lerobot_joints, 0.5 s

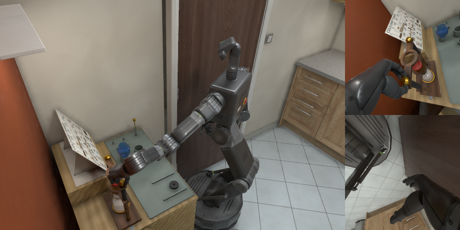R joints -15 8 -30 100 -16 -115 21, 91 -196 717, -81 -41 -42, 54 -26 -80, 96, tips 15 -12 123, 21 106 124, 4 106 125, -13 107 122, -28 104 102. L joints 40 64 73 55 13 -115 -74, 174 791 1111, 1 1 -100, -100 -5 -1, 22, tips 14 -28 124, 24 -66 125, 6 -65 125, -10 -42 56, -22 -42 51. Torso joints 383. Base. Camera -421 1314 2055, 42 -68 -59, -85 -53 0
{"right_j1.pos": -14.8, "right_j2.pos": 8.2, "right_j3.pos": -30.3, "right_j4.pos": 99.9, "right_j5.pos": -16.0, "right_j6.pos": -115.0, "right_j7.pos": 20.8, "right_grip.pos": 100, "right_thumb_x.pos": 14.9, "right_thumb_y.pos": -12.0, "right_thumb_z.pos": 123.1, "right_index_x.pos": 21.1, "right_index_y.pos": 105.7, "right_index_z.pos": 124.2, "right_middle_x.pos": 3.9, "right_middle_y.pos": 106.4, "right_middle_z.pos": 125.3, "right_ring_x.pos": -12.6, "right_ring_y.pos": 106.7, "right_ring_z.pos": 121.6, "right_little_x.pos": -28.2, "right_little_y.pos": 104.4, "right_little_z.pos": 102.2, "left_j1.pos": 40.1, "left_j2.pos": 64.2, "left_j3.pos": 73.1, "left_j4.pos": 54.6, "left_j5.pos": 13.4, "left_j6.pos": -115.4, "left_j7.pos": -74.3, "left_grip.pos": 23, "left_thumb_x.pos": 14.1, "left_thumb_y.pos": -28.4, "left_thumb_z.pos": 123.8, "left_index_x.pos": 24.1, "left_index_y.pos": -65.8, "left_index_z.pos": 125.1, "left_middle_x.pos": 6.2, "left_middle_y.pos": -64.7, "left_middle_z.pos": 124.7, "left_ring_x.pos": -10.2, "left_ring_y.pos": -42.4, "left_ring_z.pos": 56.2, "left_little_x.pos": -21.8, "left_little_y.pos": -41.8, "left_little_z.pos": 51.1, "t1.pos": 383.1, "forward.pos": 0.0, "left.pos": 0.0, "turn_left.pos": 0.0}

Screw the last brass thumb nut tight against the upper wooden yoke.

{"right_j1.pos": -14.8, "right_j2.pos": 8.3, "right_j3.pos": -30.2, "right_j4.pos": 99.9, "right_j5.pos": -15.9, "right_j6.pos": -115.0, "right_j7.pos": 20.8, "right_grip.pos": 100, "right_thumb_x.pos": 14.9, "right_thumb_y.pos": -12.0, "right_thumb_z.pos": 123.1, "right_index_x.pos": 21.1, "right_index_y.pos": 105.6, "right_index_z.pos": 124.3, "right_middle_x.pos": 3.9, "right_middle_y.pos": 106.3, "right_middle_z.pos": 125.3, "right_ring_x.pos": -12.6, "right_ring_y.pos": 106.7, "right_ring_z.pos": 121.6, "right_little_x.pos": -28.2, "right_little_y.pos": 104.3, "right_little_z.pos": 102.2, "left_j1.pos": 39.8, "left_j2.pos": 56.8, "left_j3.pos": 74.4, "left_j4.pos": 69.4, "left_j5.pos": 5.5, "left_j6.pos": -111.4, "left_j7.pos": -57.7, "left_grip.pos": 22, "left_thumb_x.pos": 13.7, "left_thumb_y.pos": -27.8, "left_thumb_z.pos": 124.0, "left_index_x.pos": 24.6, "left_index_y.pos": -66.1, "left_index_z.pos": 125.0, "left_middle_x.pos": 6.1, "left_middle_y.pos": -64.7, "left_middle_z.pos": 124.7, "left_ring_x.pos": -10.1, "left_ring_y.pos": -42.9, "left_ring_z.pos": 55.8, "left_little_x.pos": -21.1, "left_little_y.pos": -41.0, "left_little_z.pos": 51.8, "t1.pos": 383.1, "forward.pos": 0.0, "left.pos": -0.1, "turn_left.pos": 0.0}
